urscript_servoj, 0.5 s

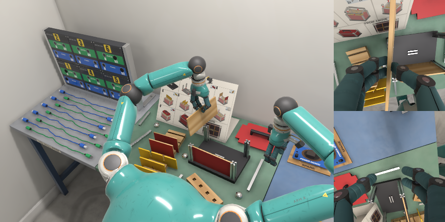R joints 145 88 -94 114 119 -96 -110, 427 -251 248, 0 0 -100, -97 26 0, 45, tips 0 -32 145, 12 30 147, -12 30 147. L joints 126 55 -70 79 -75 103 -48, 558 122 242, 1 -3 -100, -24 -97 3, 0, tips 0 9 145, 12 -8 146, -12 -8 146. Torso joints 387. Base. Camera -337 -371 1124, 60 47 -65, 52 -84 -12
servoj([2.5391, 1.5273, -1.6387, 1.9837, 2.0775, -1.6700, -1.9124]) # right
rq_move(165) # right
set_thumb([0.000, -0.032, 0.145]) # right
set_index([0.012, 0.030, 0.147]) # right
set_middle([-0.012, 0.030, 0.147]) # right
servoj([2.2035, 0.9550, -1.2258, 1.3858, -1.3060, 1.8020, -0.8356]) # left
rq_move(255) # left
set_thumb([0.000, 0.009, 0.145]) # left
set_index([0.012, -0.008, 0.146]) # left
set_middle([-0.012, -0.008, 0.146]) # left
set_torso([0.387])
set_base([0.000, 0.000, 0.0000])

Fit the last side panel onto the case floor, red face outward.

servoj([2.1965, 0.8206, -1.1745, 1.3407, -1.3770, 1.7836, -1.4662]) # left
set_thumb([0.000, -0.015, 0.130]) # left
set_index([0.012, 0.012, 0.136]) # left
set_middle([-0.012, 0.012, 0.136]) # left
